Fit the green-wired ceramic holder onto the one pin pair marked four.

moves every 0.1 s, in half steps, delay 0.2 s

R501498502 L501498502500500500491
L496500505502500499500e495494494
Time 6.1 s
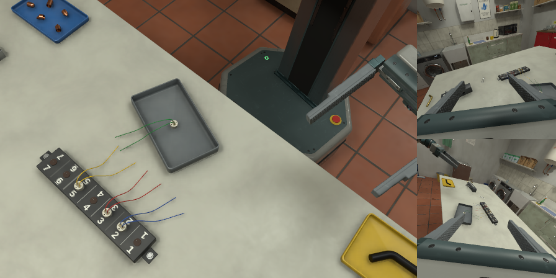C562 R448629410519537409407476471128e449660533 L555627308422535448445502583128e685636331

L490504510502500496500e486480488
L485508514504500495500e477484483
L484508515504500495500e461502479
L479510519505500494491
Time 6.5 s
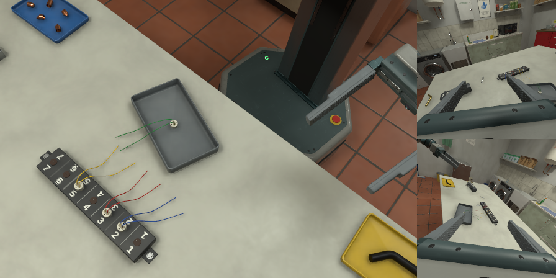C562 R448629410519537409407476471128e449660532 L554628309423537448445502583119e684635330

L467518525507502490500e397572458
L450526536511502484500
L434532545513502480491
L418538558515502473500
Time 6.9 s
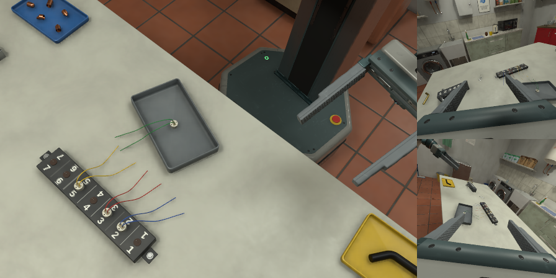C562 R448629410519537409407476471128e449660532 L550630311424541449445501583110e677638326

L405546567517504469491
L397552576520504467500
L395556577522504466491e311478473
L397558579520502464500e331446480
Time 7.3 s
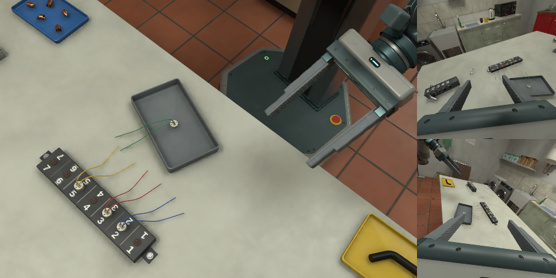C562 R448629410519537409407476471128e449660532 L537637320430556455446501584092e648648317

L398560578520502464491e356424486
L400562576522502466500e370418494
L401566575522504466491e377420503
L405570573522504466500e377444513
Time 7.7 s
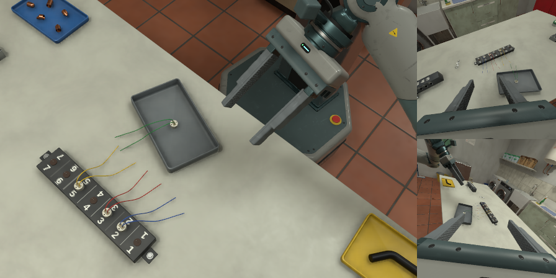C562 R448629410519537409407476471128e449660533 L520647332442573463448502585074e619642313

L406572572523504467491e371466526
L411580571523502467500e374492533
L414584568523502467491
L427584559520502470500
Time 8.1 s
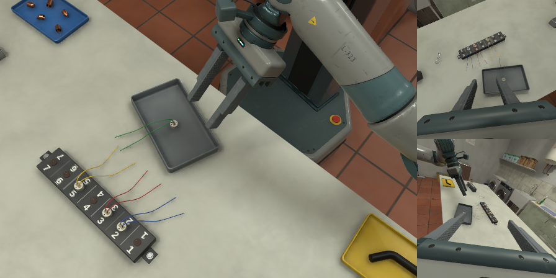C562 R448629410519537409407476471128e449660533 L504658343457586473449502586056e599632315

L445578547518502474491
L466568531514502479500
L482556519512502486500
L493536510
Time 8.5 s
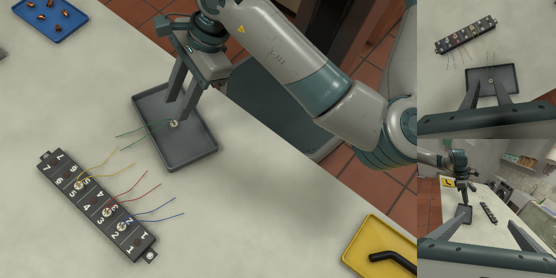C562 R447629410519537409407476471128e449660533 L492672352473595483450501587038e581633321

L499518506
hold
L503500500500500500500
hold
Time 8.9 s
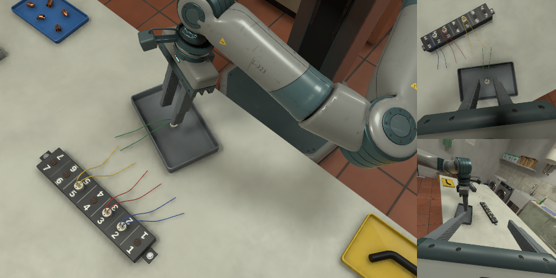C562 R448629410519537409407476471128e449660533 L491678354478597487451500587038e577637323

hold
L502510499
L502522499500498500500
L503538498500496500500
L503546498
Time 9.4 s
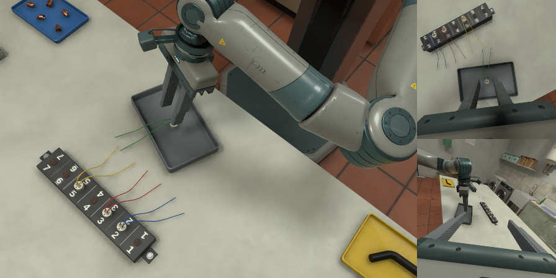C562 R447629410519537409407476471128e449660533 L491678354478597487451500587038e577637323

L503546498
L502538499
L503530500
L503520500
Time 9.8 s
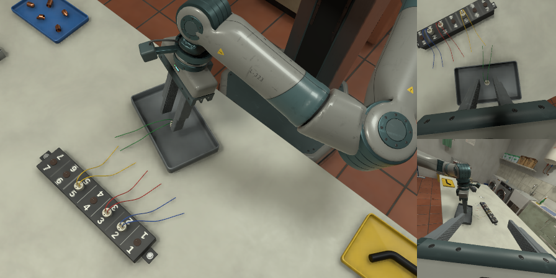C562 R448629410519537409407476471128e449660533 L491685354478597487449500586038e578641324

L503514500
L503510500
hold
hold
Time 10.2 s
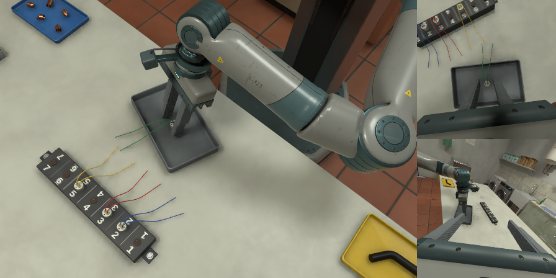C562 R448629410519537409407476471128e449660533 L491689354478597487449500586038e579643324

hold
L503498500500500500462
hold
hold
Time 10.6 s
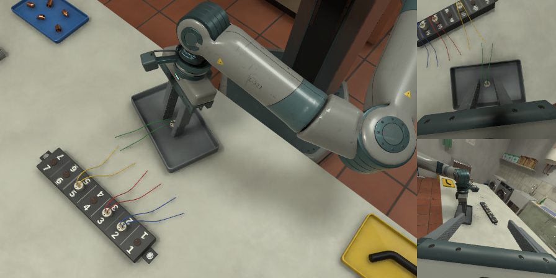C562 R448629410519537409407476471128e449660533 L491690354478597487449500586038e579644324

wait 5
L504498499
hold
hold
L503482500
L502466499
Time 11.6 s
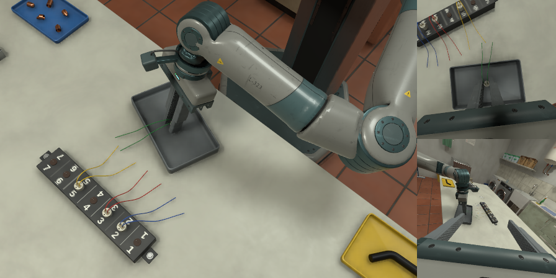C562 R448629410519537409407476471128e449660533 L491690354478597487449500586016e579644324

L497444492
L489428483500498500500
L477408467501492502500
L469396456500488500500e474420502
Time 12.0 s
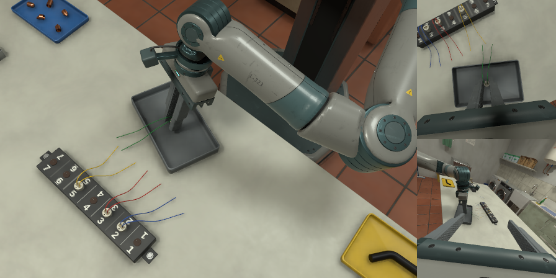C562 R448629410519537409407476471128e449660533 L491687354478597487449500586016e578641324

L459388443500482500500e469400506
L453388435498482501500
L443400425498480501500
L436416416500482503500
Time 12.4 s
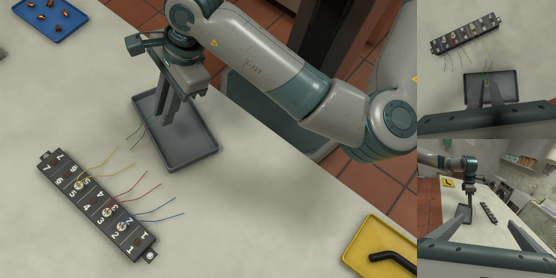C562 R448629410519537409407476471128e449660533 L486671347479597486445500583016e575630324

L429440403498480501500
L423460395498482501500
L419480391497482502500
L417494392497482502500
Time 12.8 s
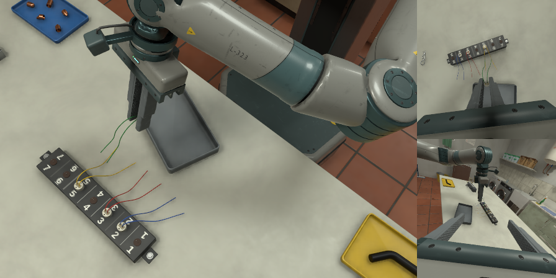C562 R448629410519537409407476471128e449660533 L478658337481597485437500578016e568618327

L424516397497480502500
L430540405497482502500
L447574427497486502500
L467602450497490502500
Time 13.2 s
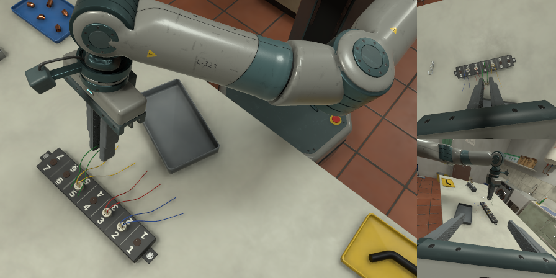C562 R448629410519537409407476471128e449660533 L463655318483597483429500570016e556613336

L485608474
L497598487
L502576496
L504556499498500501500
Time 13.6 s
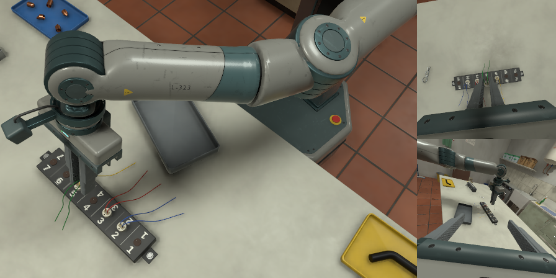C562 R447629410519537409407476471128e449660533 L455666309484597482425500566016e548618343

L503540500
L503528500
L503516500
L504508502
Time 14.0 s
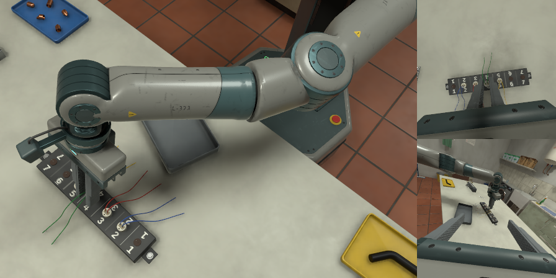C562 R448629410519537409407476471128e449660533 L455679308483597481424500565016e549624342

hold
hold
hold
L503500500498500501500
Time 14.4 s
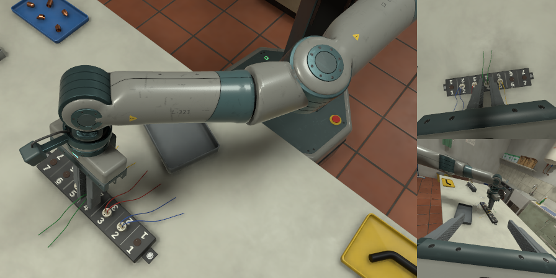C562 R447629410519537409407476471128e449660533 L455682308483597480424500565016e549626342

L501500502497500502500
L501502502495500504500
L501502502495500504500
L503502500
L504502499497500502500
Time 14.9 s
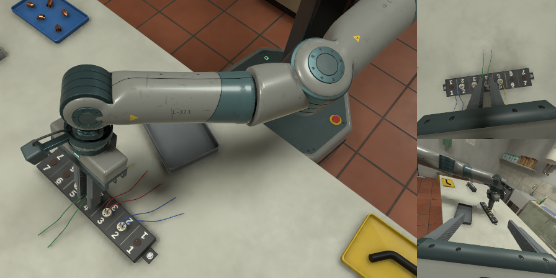C562 R448629410519537409407476471128e449660533 L455682308482596479424500565016e550626342

L504500499
hold
hold
hold
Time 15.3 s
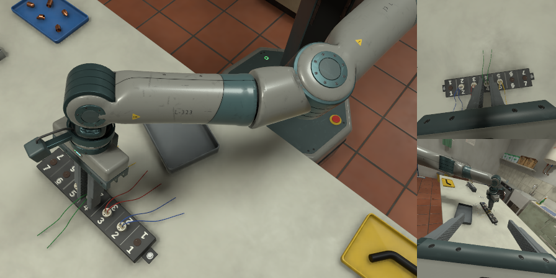C562 R448629410519537409407476471128e449660533 L454683308481595477424500565016e551627341

L503500500
L503502500
L503504500
L504504502
L504504502
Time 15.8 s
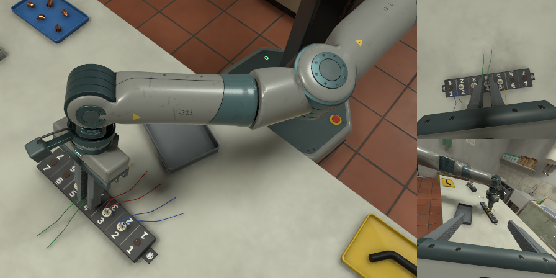C562 R448629410519537409407476471128e449660533 L454683308481595477424500565016e551628341

L503504500
hold
hold
L503502500
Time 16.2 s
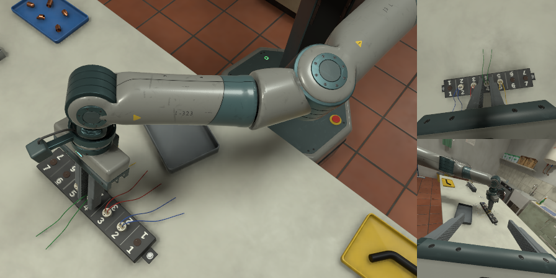C562 R448629410519537409407476471128e449660533 L454684308481595477424500565016e551628340

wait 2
L504502499
L504504499
L504506499
L504508499
L504512499
L504514499
L503518500
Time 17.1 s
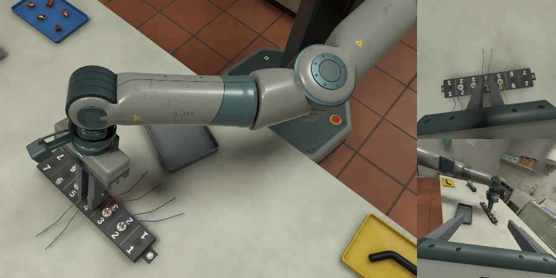C562 R448629410519537409407476471128e449660533 L454684308481595477424500565016e551628341

L503520500
L503520500
L503520500
L504514499
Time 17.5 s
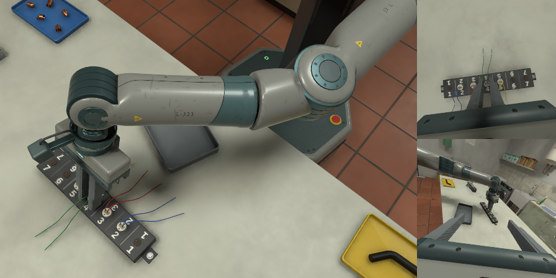C562 R448629410519537409407476471128e449660533 L454685308480595477424500565016e551629341

L504514499
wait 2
L504506499
L504498499
L503496500
L503494500
hold
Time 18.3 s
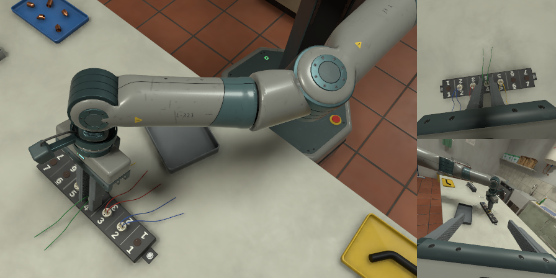C562 R448629410519537409407476471128e449660533 L454685308480595477424500565016e551629341

hold
hold
L504494499498500501512
hold
hold
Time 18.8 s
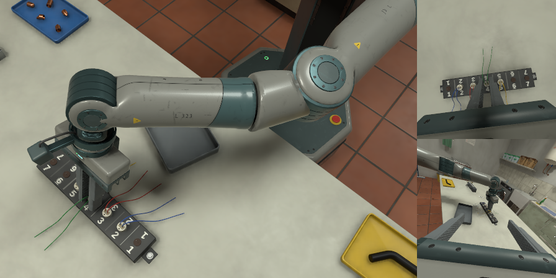C562 R447629410519537409407476471128e449660533 L454685308481596477424500565016e551629341

L504498502
L504494502
L506484505
L509470508
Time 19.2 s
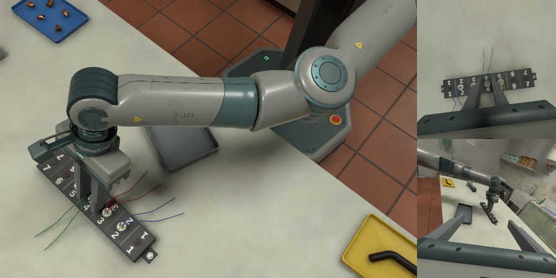C562 R448629410519537409407476471128e449660533 L455685308481595476424501565028e551629340

L511456512
L513438513
L514416515
L515402513
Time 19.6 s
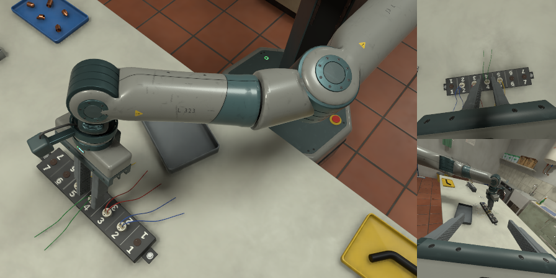C562 R448629410519537409407476471128e449660533 L455681309481595476424501565028e552628339

L514396512
L513406510
L510420507502500499500
L508444507
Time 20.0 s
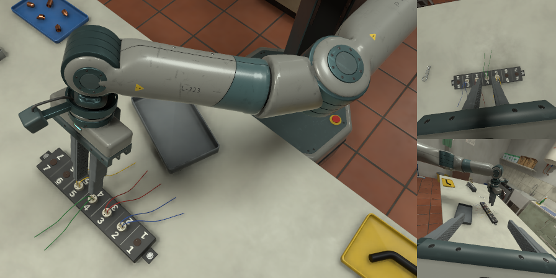C562 R448629410519537409407476471128e449660533 L457666311480595476424501565028e553621338

L505466504
hold
hold
hold
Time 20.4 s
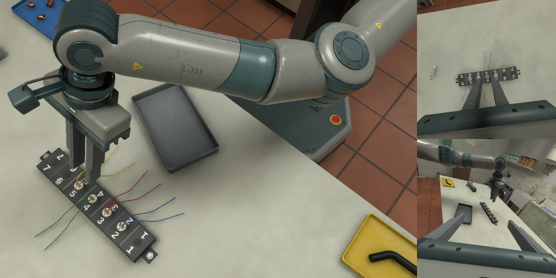C562 R448629410519537409407476471128e449660533 L458657312481595477424500565028e553615339

hold
hold
hold
hold
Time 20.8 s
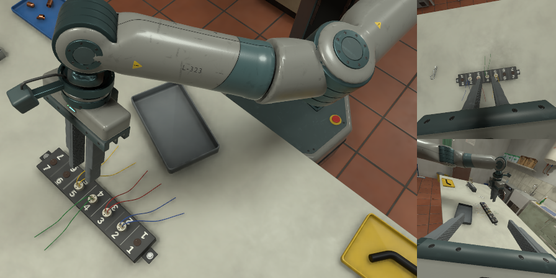C562 R448629410519537409407476471128e449660533 L458657312481595477424501565028e552615339

hold
hold
hold
hold
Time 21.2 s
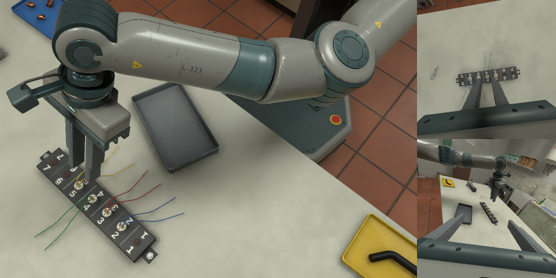C562 R448629410519537409407476471128e449660533 L458657312481595477424501565028e552615339

done
